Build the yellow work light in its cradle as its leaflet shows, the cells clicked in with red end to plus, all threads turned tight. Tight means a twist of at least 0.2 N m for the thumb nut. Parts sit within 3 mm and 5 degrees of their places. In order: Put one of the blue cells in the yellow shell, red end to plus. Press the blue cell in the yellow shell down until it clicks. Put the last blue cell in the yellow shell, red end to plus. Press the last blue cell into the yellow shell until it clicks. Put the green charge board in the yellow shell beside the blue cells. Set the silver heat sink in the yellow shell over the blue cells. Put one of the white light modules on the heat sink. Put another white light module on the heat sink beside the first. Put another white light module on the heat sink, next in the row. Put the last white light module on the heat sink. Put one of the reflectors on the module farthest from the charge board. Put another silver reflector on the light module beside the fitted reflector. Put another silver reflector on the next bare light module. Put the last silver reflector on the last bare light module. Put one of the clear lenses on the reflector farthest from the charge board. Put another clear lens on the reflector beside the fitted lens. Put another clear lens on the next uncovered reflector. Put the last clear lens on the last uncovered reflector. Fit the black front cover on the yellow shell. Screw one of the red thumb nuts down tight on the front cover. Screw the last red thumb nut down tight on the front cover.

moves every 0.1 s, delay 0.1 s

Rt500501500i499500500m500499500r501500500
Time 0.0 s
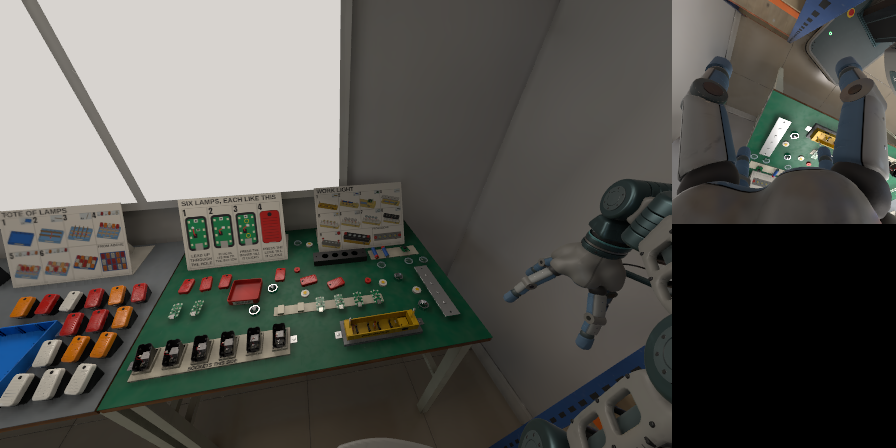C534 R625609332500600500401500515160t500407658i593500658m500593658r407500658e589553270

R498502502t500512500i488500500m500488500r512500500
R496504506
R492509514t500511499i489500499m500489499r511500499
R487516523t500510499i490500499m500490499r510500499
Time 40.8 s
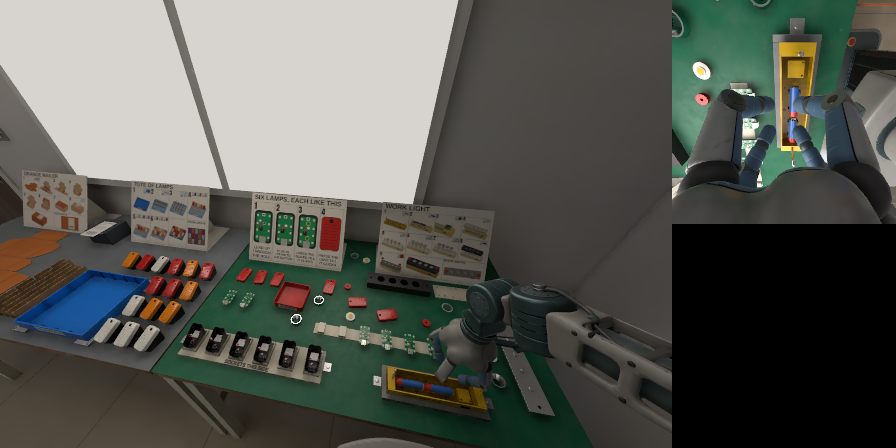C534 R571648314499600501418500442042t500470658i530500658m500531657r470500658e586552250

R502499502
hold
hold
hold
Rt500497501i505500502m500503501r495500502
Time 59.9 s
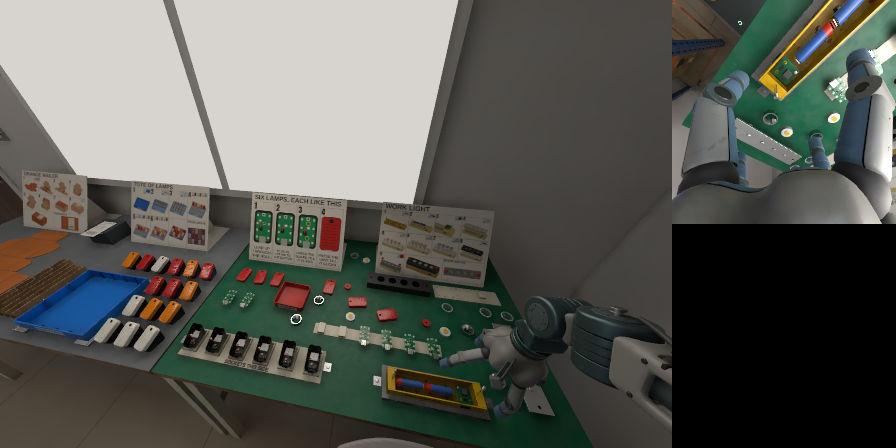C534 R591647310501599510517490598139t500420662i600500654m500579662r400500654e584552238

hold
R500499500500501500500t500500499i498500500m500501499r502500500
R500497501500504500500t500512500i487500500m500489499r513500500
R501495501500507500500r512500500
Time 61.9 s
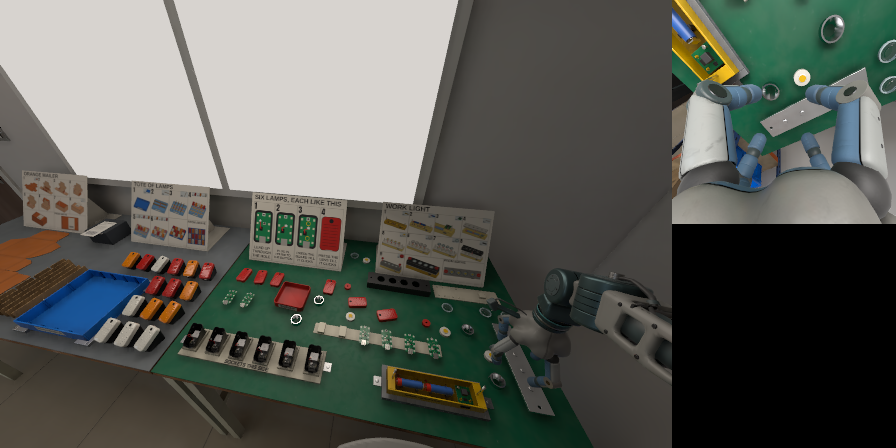C534 R615650320504600500600496504082t500449657i550500657m500550657r448500657e590556258

R519508508501527501500
R518508508501527501500
R517510508501527501500
R516512506500527501500
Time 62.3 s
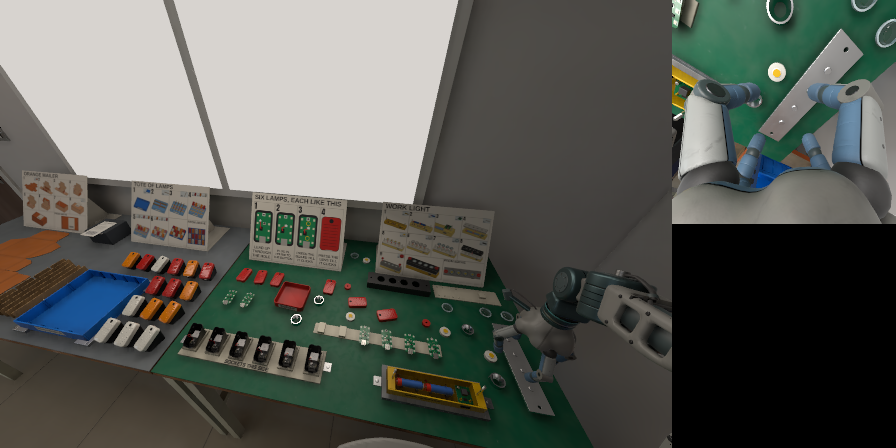C534 R623653324501600500594499465088t500446657i554500657m500553658r446500658e595558264

R513514505500526500500
R510515504501524500500
R507515503501521500500
R505515501501518500500
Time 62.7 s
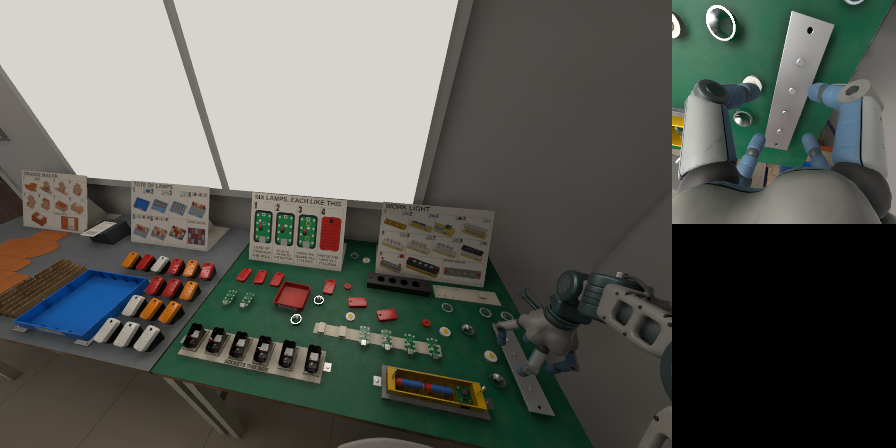C534 R629659326500600500573500432088t500446657i554500657m500553658r446500658e599561269

R503513501500512500500
R500510500500506500500
R500505501e501504500
hold
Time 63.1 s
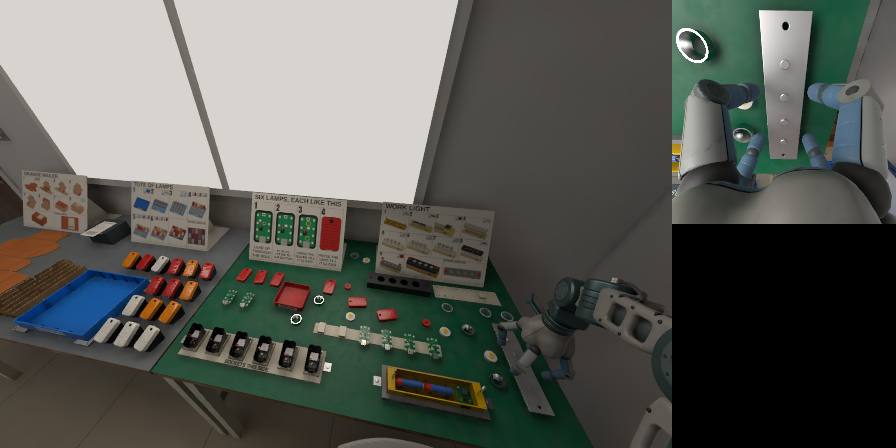C534 R630665327500600500559500419088t500446657i554500657m500553658r446500658e601562272

R500500499
hold
hold
hold
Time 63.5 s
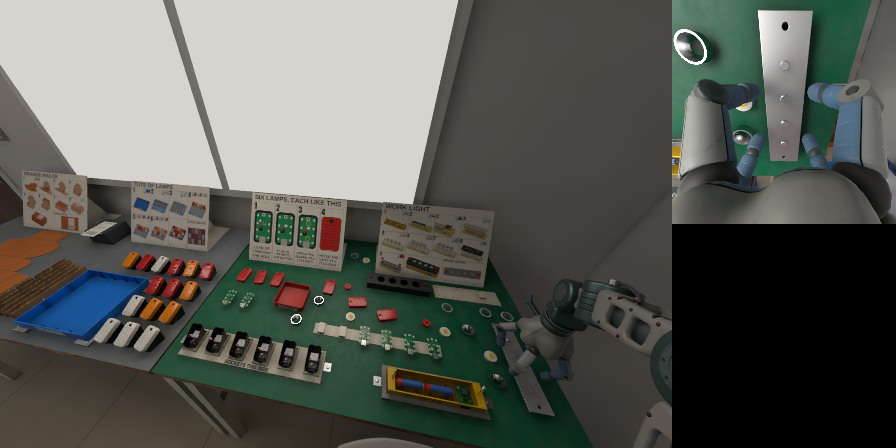C534 R630665327500600500559500419088t500446657i554500657m500553658r446500658e601563272

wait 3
R500503500
R501506500
R501511500
R500514500
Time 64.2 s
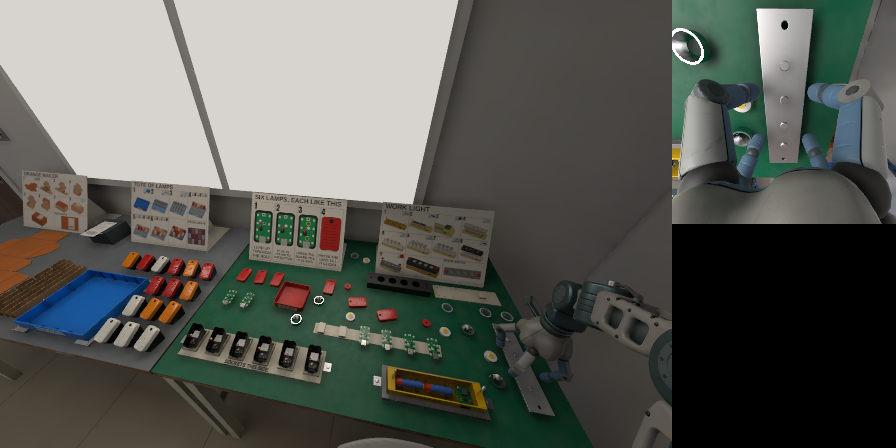C534 R631667326500600500559500419088t500446657i554500657m500553658r446500658e602563272

R500513500
R500508501
R500504500
hold
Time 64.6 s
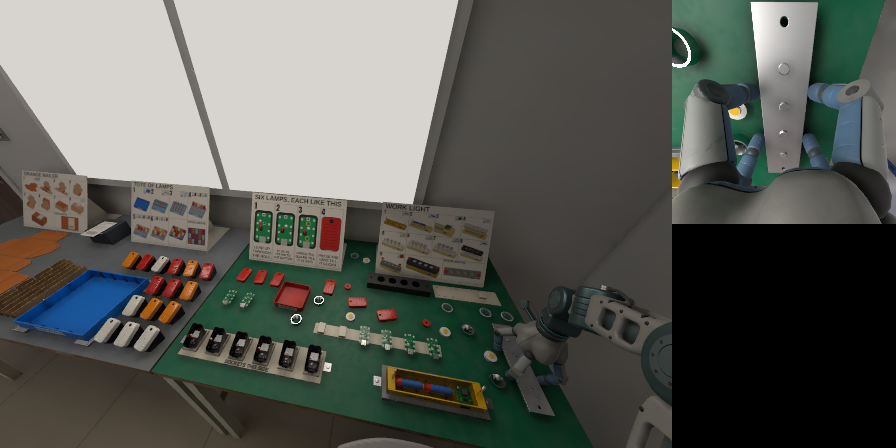C534 R631672327500600500559500419088t500446657i554500657m500553658r446500658e603565274

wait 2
Rt500505500i495500500m500495499r505500499
R500500500500501500500m500495499
Rt500505500m500495500r505500500
Rt500501500i498500500m500498500r502500500
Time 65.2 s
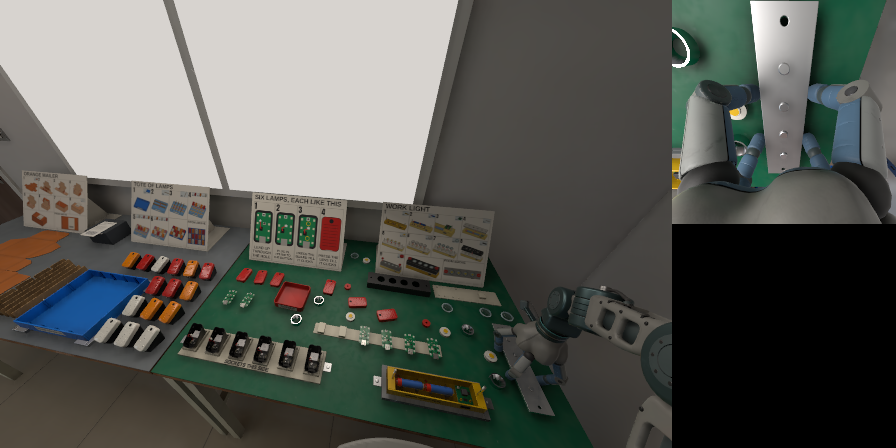C534 R631672326500600500558500419084t500449657i552500657m500551657r448500657e603565274

Rt500505499i492500499m500491499r508500499
Rt500509498i486500497m500485497r515500497
Rt500511498i484500497m500483497r517500497
hold
Rr515500497
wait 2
R500497500
R500495500
R500490500
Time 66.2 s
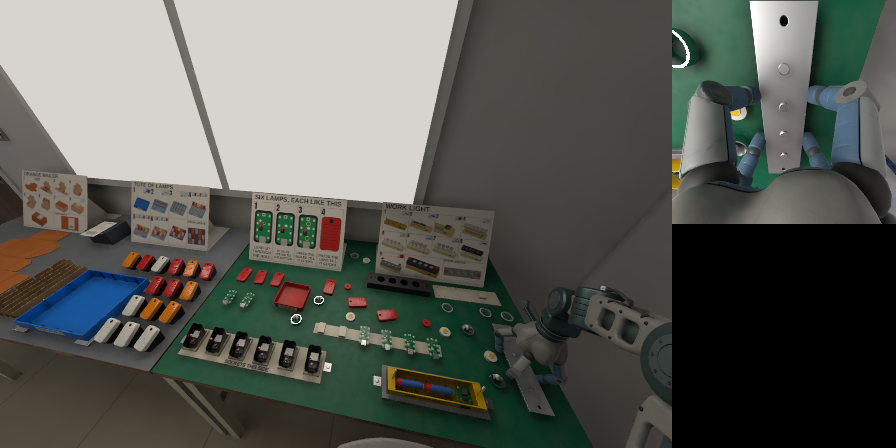C534 R631672326500600500558500419080t500451657i549500657m500549657r450500657e603565274

R498484500500498500500
R493471499500491500500
R485462497500482500500
R470465493500474500500
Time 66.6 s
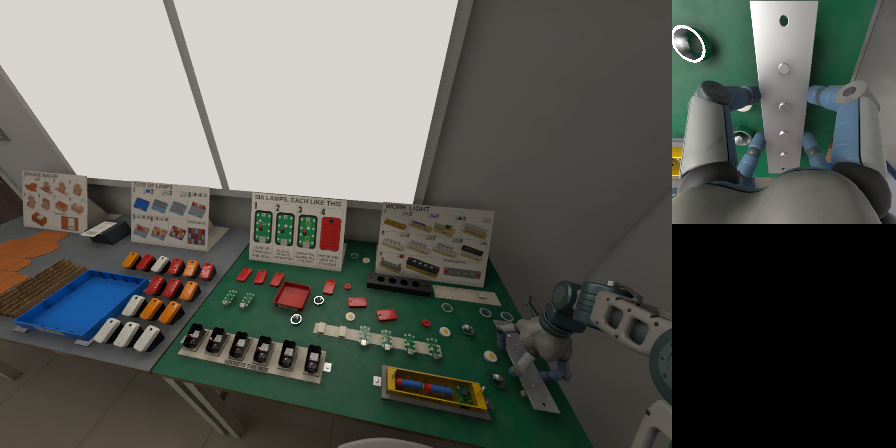C534 R629665326500600500562500422080t500451657i549500657m500549657r450500657e600562271

R457474489499470500500
R449481488499468500500
R446486488500468500500
R445489487500468501500
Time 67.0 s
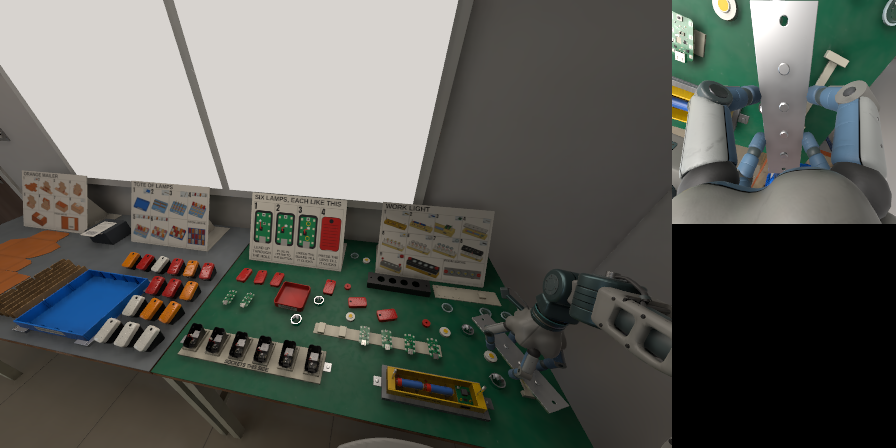C534 R613653322501600500589500454080t500451657i549500657m500549657r450500657e591556261

R445489487499467501500
R445489487499467500500
R445489487499468500500
R445488487499468501500e495499485
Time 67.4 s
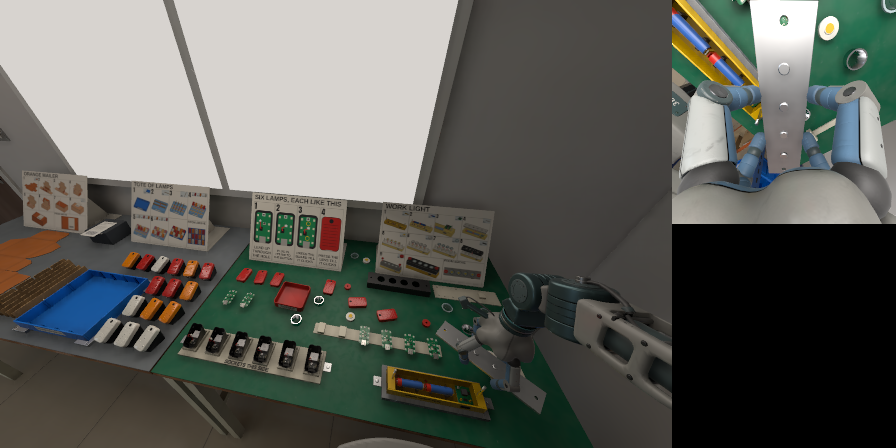C534 R590648317501600501600499501080t500451657i549500657m500549657r450500657e585553251

R447491488499468501500e497500490
R453502489499470501500
R463513492499474501500
R479518495500484501500
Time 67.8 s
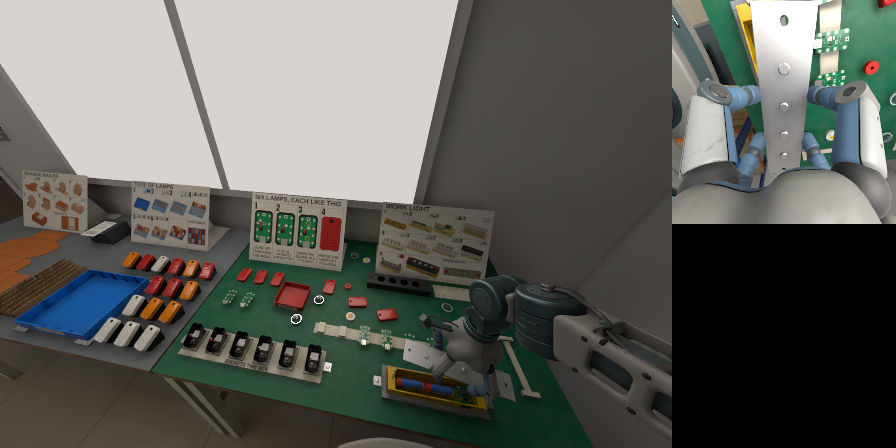C534 R568645312501600500589499546080t500451657i549500657m500549657r450500657e585553247

R492516498
R499509500
hold
hold
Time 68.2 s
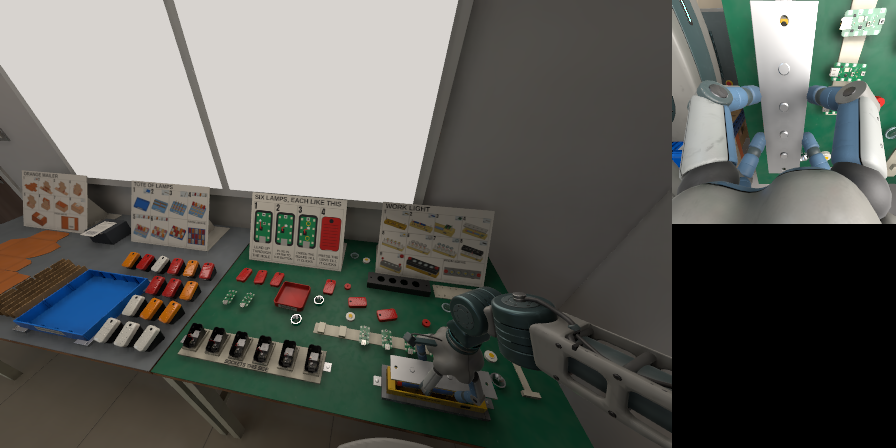C534 R563652310501600500582499558080t500451657i549500657m500549657r450500657e584553250

hold
hold
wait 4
R500501500
R500503500
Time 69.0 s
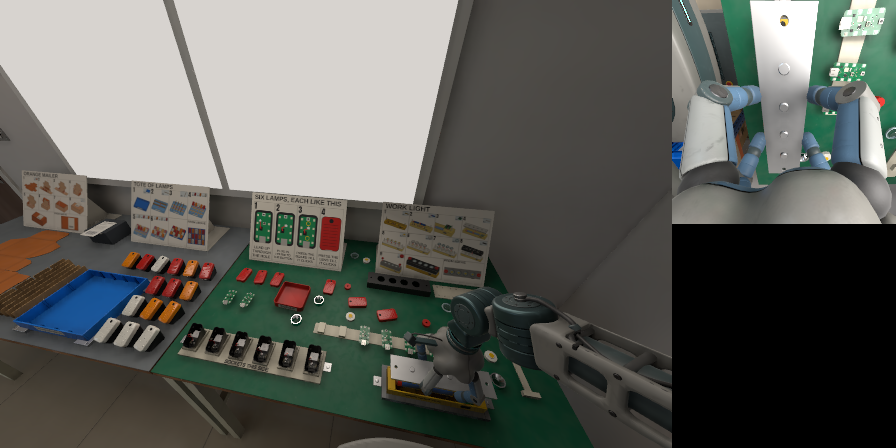C534 R563652310500600500582500558080t500451657i549500657m500549657r450500657e584553250

R500504500
R500504500
R500504499
R500505499
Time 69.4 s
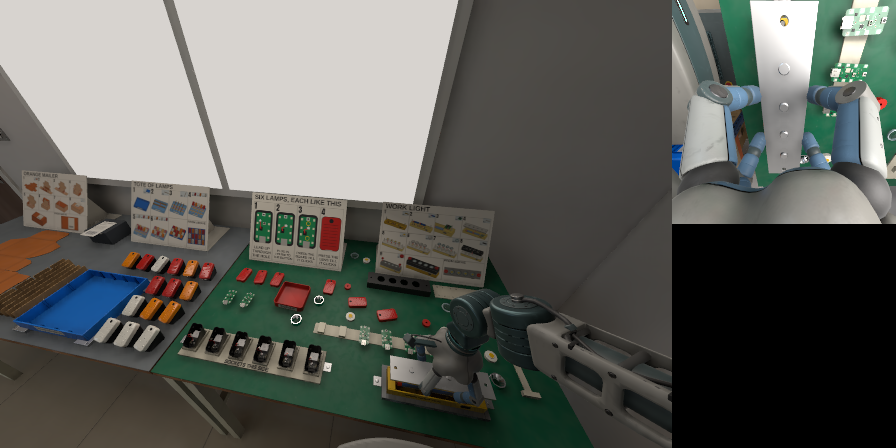C534 R563653310500600500582500558080t500451657i549500657m500549657r450500657e584553251

R500505500
R500505500
R500504500
R500504500
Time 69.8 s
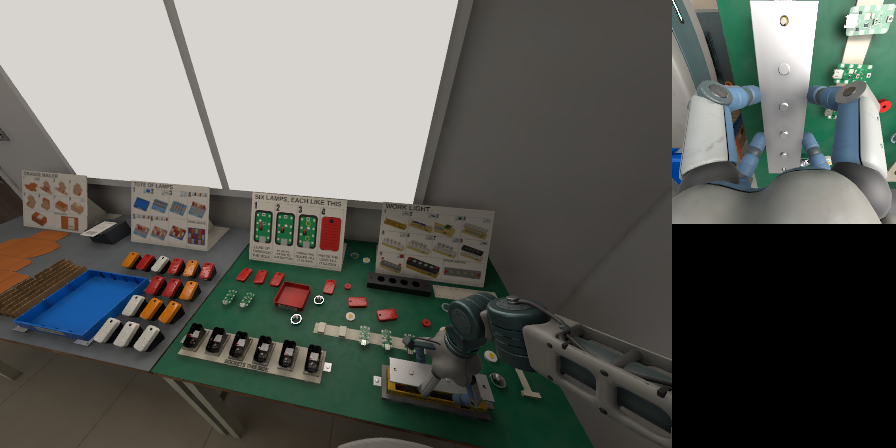C534 R563656310500600500582500558080t500451657i549500657m500549657r450500657e583553252

R500504500
R500505500
R500505500
R500505500
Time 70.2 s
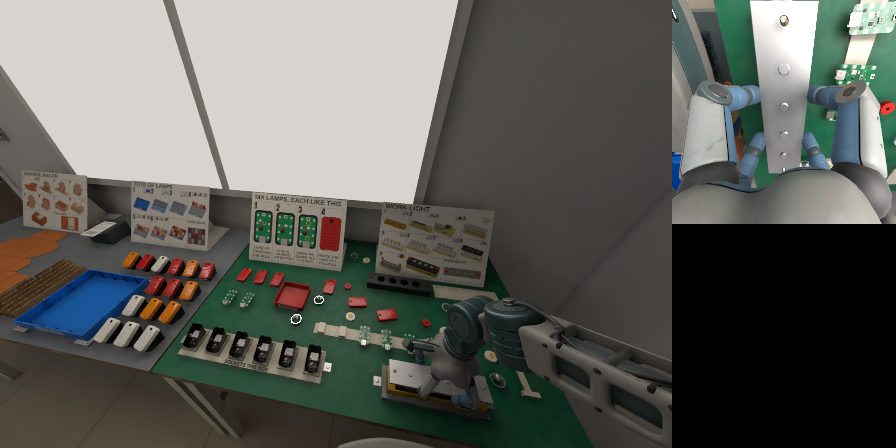C534 R563658310500600500582500558080t500451657i549500657m500549657r450500657e583553253

R500504500
R500504500
R500504500
R500505500
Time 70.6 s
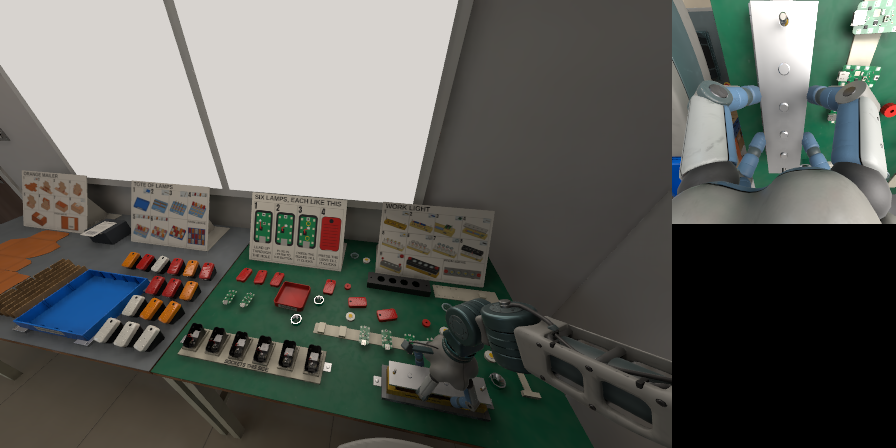C534 R563660310500600500582500558080t500451657i549500657m500549657r450500657e582553254

R500505500
R500505500
R500504500
R500504500
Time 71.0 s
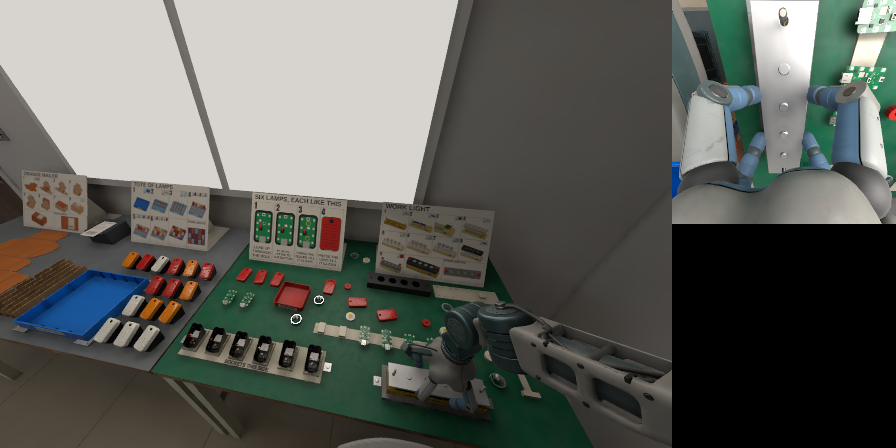C534 R563663310500600500582500558080t500451657i549500657m500549657r450500657e582553256

R500504500
R500505500
R500504500
R500504500
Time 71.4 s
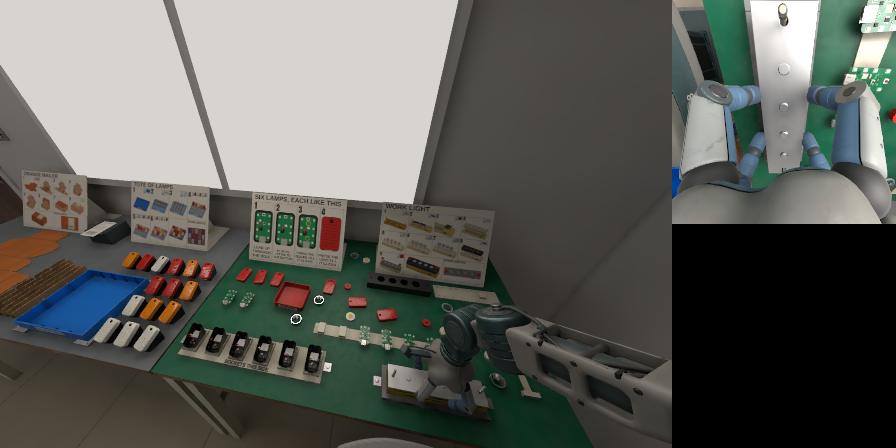C534 R563665310500600500582500558080t500451657i549500657m500549657r450500657e581554257

hold
R500499500
hold
hold
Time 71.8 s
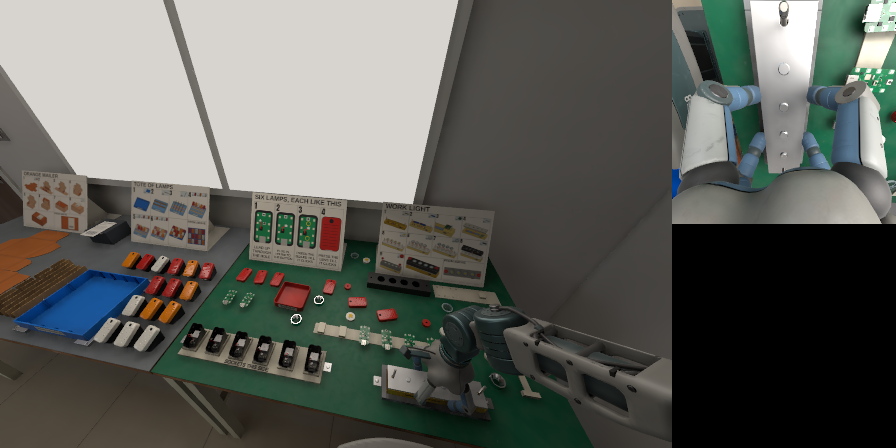C534 R563665310500600500582500558079t500451657i549500657m500549657r450500657e581554258

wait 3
R500500501t500508499i488500498m500487497r513500498
Rt500503499i495500499m500494499r505500499
Rt500499500i501500500m500501500r499500500
Rt500497500i503500500m500503500r497500500
Rt500497500i503500500m500503500r497500500
R500499500
hold
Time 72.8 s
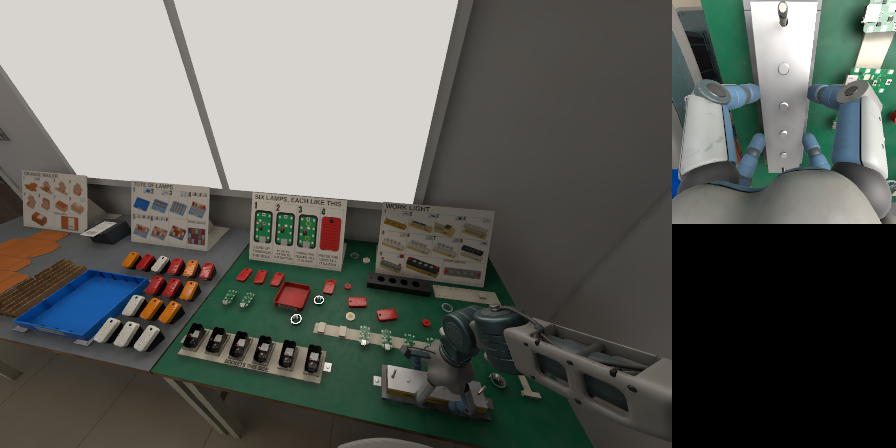C534 R563665310500600500582500558086t500447657i552500657m500552657r447500657e581554258

R501497500m500501500
R500494500
R500489500
R500484500m500501500
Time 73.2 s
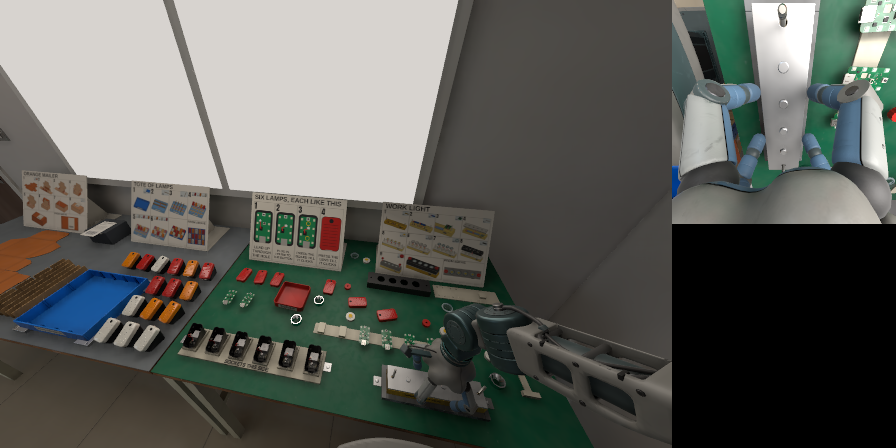C534 R563663310500600501582500558087t500447657i553500657m500553657r447500657e582554257

R500485500i501500500
R500490500m500501500
R500495500
R500498500
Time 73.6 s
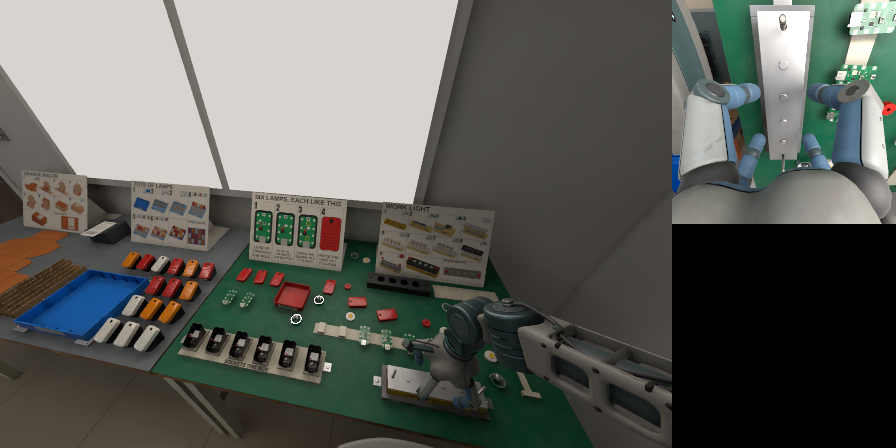C534 R563658310500600501582500558088t500447657i553500657m500553657r447500657e583553253

hold
R500500500
hold
R500498500t500509500i491500500m500491500r509500500
R500491500499501500500t500512500i488500500m500488500r512500500
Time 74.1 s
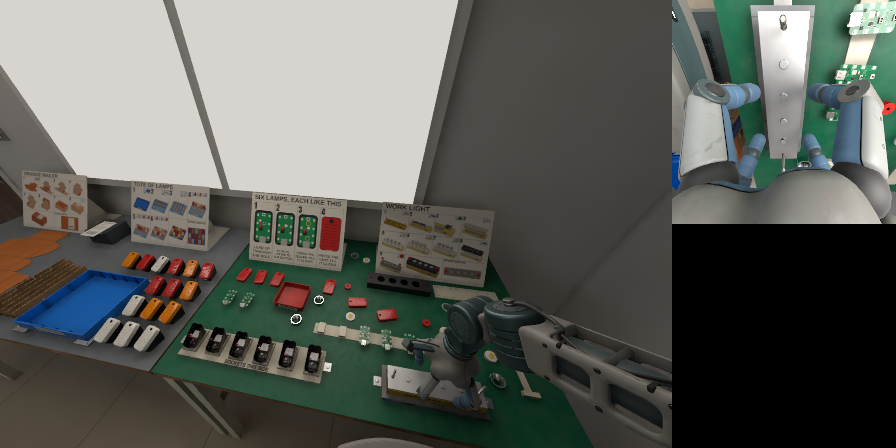C534 R563658310500600500582500558088t500447657i553500657m500553657r447500657e583553253

R496483504500503500500t500511500i488500500m500488500r512500500
R489475512500505500500t500511500i489500500m500488500r512500500
R480476522500506500500t500511500i489500500m500488500r512500500
R470490532500507500500t500511500i489500500m500488500r512500500
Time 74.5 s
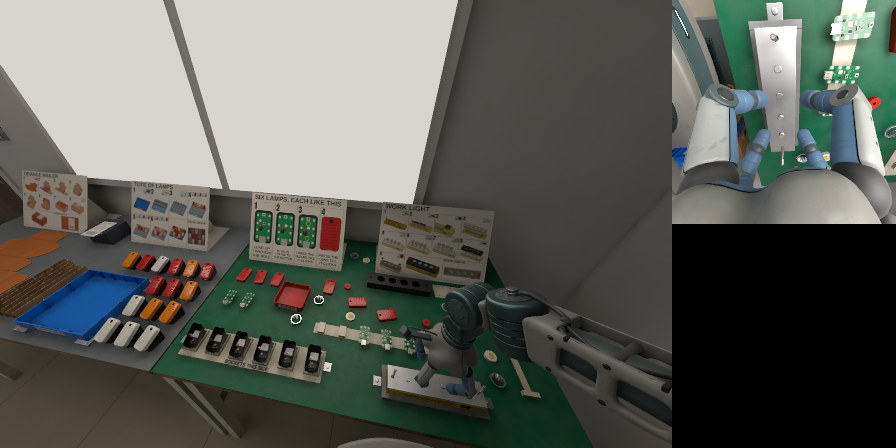C534 R560649314500600500585500553059t500461657i539500657m500539657r461500657e584553252

R463503538499508500500t500501500i498500500m500497499r503500499
R461509541500509500500t500504499i492500498m500492498r508500498
R462511541500509500500t500500501i499500500m500499500r501500500
R462511540501508500500t500504500i494500499m500494499r506500499
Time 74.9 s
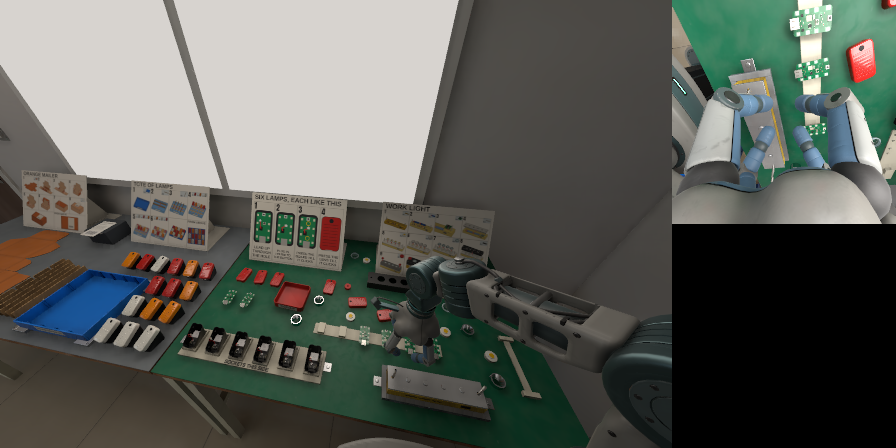C534 R545650329500600499591500542043t500468657i531500656m500530656r470500656e578555270

R461511541501508500500t500506498i491500497m500491497r510500497
R462511541501508500500t500501500i501500501m500501501r499500501e473518542
R462512541501508501500t500503499i497500499m500497499r503500499e473521541
R462512540501508501500t500498501i503500502m500503502r497500502
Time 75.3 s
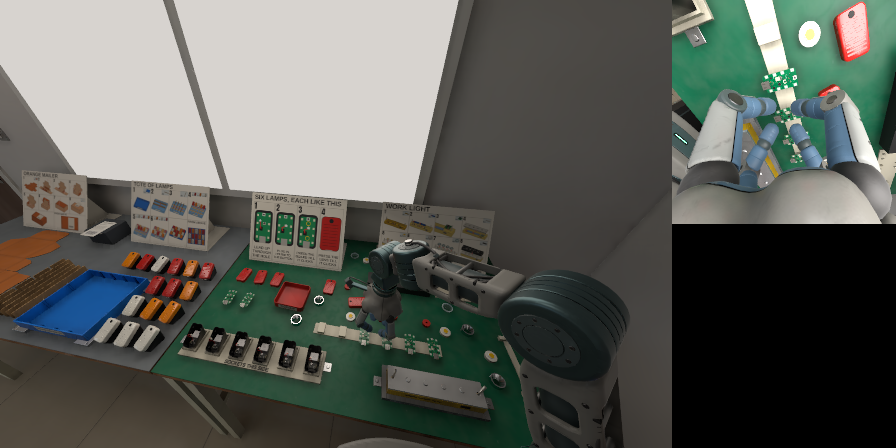C534 R528655347501600499595499531035t500472656i527500656m500526656r475500656e567561290

R463513539501508501500t500503499i495500498m500495498r505500498
R468517534501508500500t500499501i502500501m500503501r497500501
R476519525501506500500t500499501i502500501m500503501
R488518514r495500502
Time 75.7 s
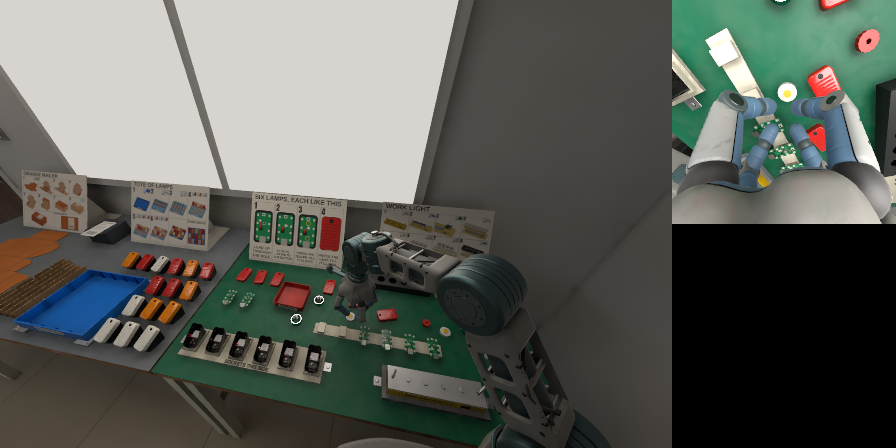C534 R514661361501600499598499520034t500473657i526500656m500525656r475500656e555570307

R497514505501502501500
R500507501
hold
hold
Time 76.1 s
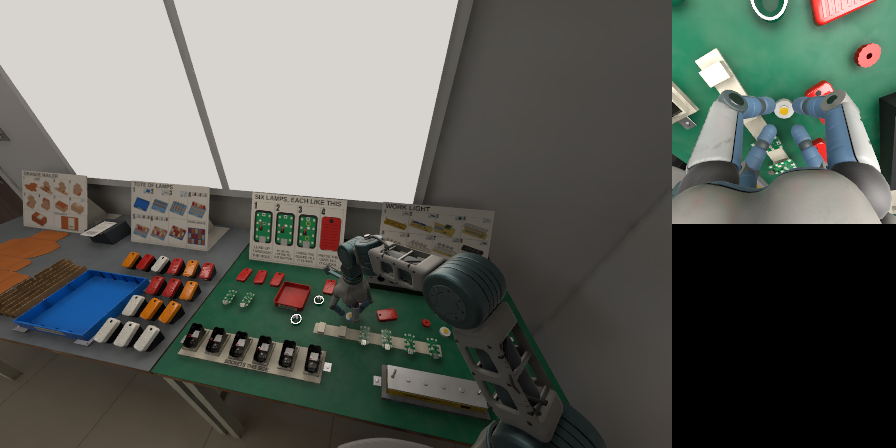C534 R511666364500600499599500517038t500471657i528500657m500528657r471500657e551573311

hold
hold
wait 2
R501502500t500501500i499500500m500499500r502500500
R501505500t500504498i494500498m500494498r507500497
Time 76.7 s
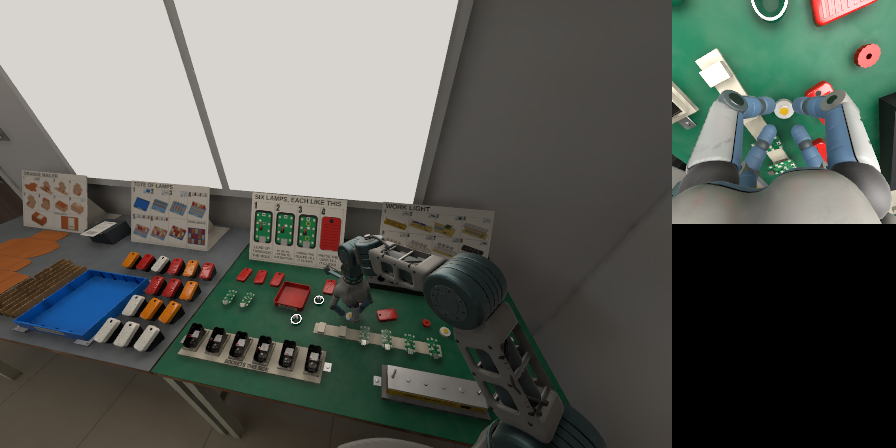C534 R512666364500600500598500517038t500471657i528500657m500528657r471500657e552573311

R500510500t500502499i498500499m500498499r503500499
R500512500t500505498i493500497m500493497r507500497
R500510499t500499501i501500501m500500501r500500501
R500507500t500502500i495500499m500495499r505500499
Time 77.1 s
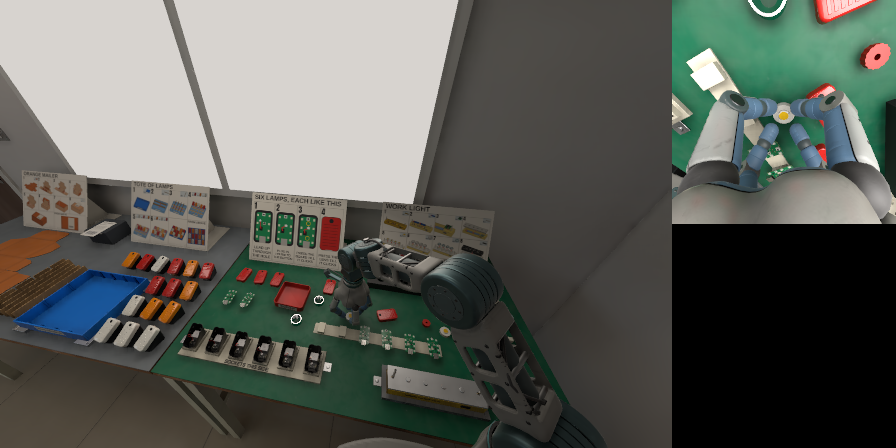C534 R512670364500600499598500517029t500475656i524500655m500524655r477500655e551574312

R500503500t500505498i491500497m500491497r509500496
Rt500500501i500500501m500500501r500500501
Rt500498502i505500503m500505503r494500503
Ri508500504m500509504r491500504
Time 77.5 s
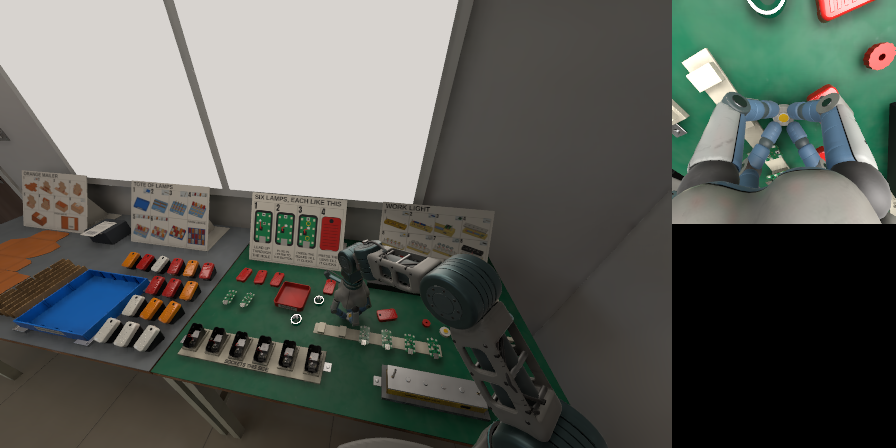C534 R512671364500600500598500517024t500477656i520500655m500520655r481500655e551575312

Ri507500503m500505502r494500502
Rt500505500i496500500m500496500r504500500
R500500500
Rt500506500i493500499m500494500
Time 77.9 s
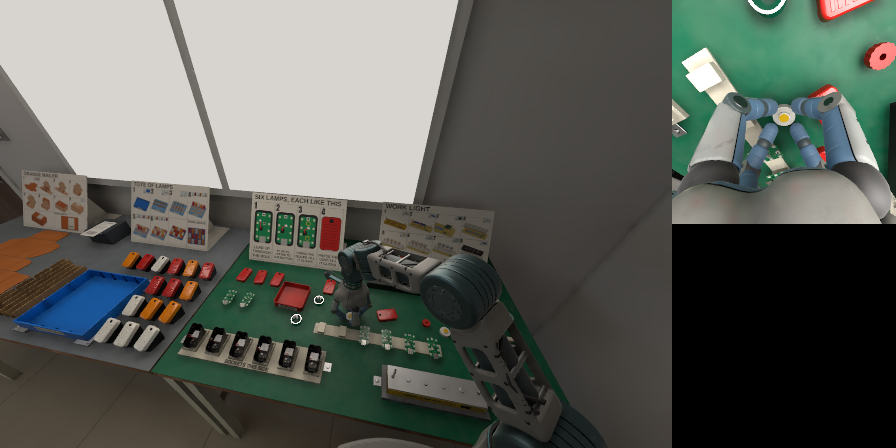C534 R512672364500600500598500517028t500477658i525500658m500524658r476500658e551575312

Rt500500499i499500500m500499500r505500500
Rt500506497i491500496m500491496r508500496
hold
hold
Rt500503499i494500497r504500498
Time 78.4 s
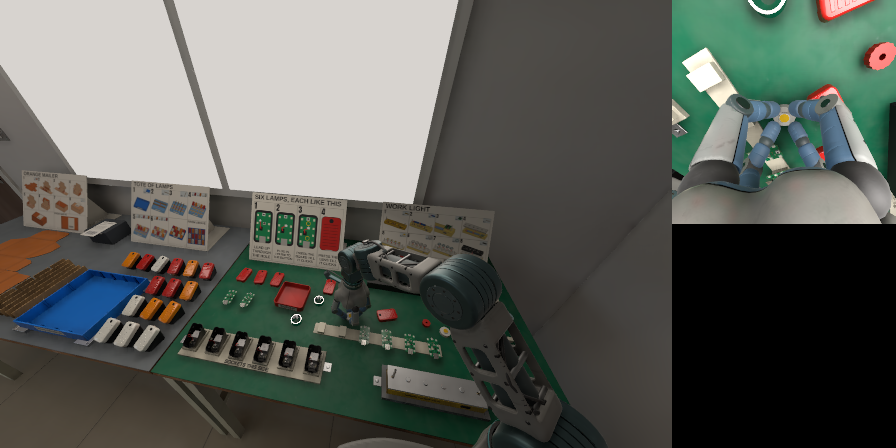C534 R512671364500600500598500517021t500481656i521500657m500521657r481500656e551575312

Rt500502499i496500498m500495498r503500499
Rt500503499i496500498m500495498r504500499
Ri495500498m500494498r505500498
Rt500503499i493500497m500493497r506500497
Rt500504498i492500496m500492496r507500496
Rt500505498i491500496m500491496r509500496
Ri490500495m500490494r510500495
Rt500506497i489500494m500488494r511500494
Rt500507496i488500493m500487493r512500493
Rt500508496i487500493m500486493r513500493
Ri485500492m500485492r514500492
Rt500509495i484500491m500484491r515500491
R500500500t500510495i483500491m500483491r516500491
R500498500t500511494i482500490m500482489r518500490
R500492500i481500489m500481489r519500489
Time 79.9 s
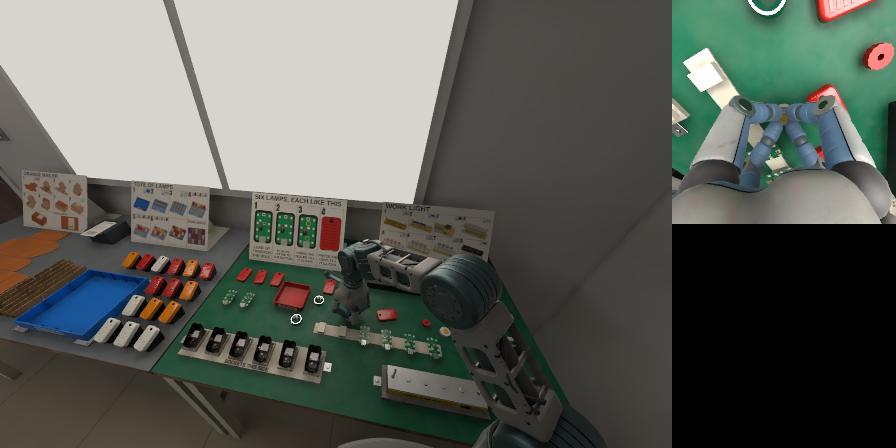C534 R512671364500600500598500517013t500484655i516500655m500516655r484500655e551575312

R501484499
R504473494501499500500
R509465486500498500500e514485479
R518468473500495500500
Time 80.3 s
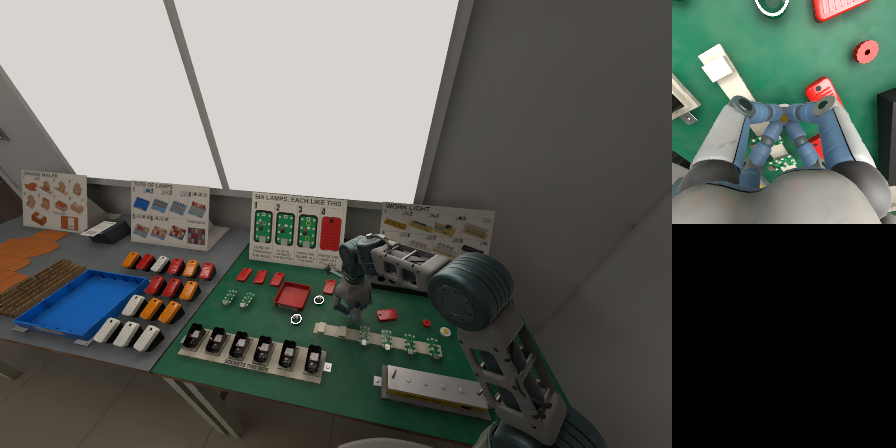C534 R513662362500600500598500519013t500484655i516500655m500516655r484500655e553572309

R526476463500491500500
R529482457499490499500
R530484455499490499500
R530484455499490500500
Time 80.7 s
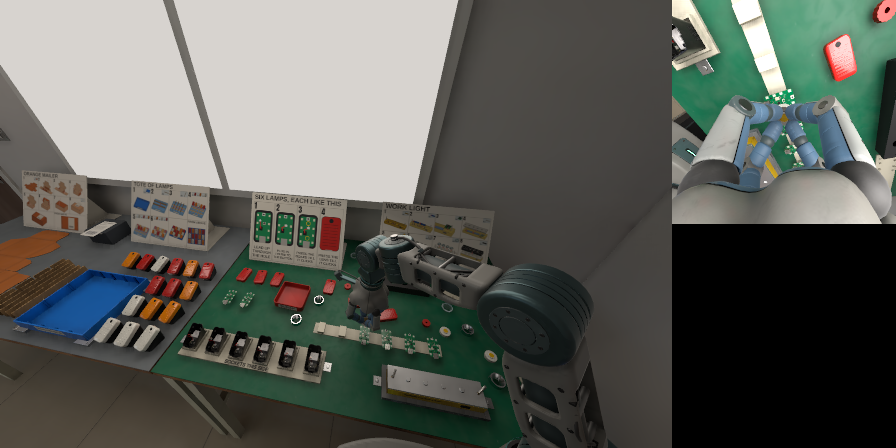C534 R523652347500600501595500530013t500484655i516500655m500516655r484500655e562563294

R531484454499490500500
R531484454499490499500
R530486455499489499500
R530492456499489500500
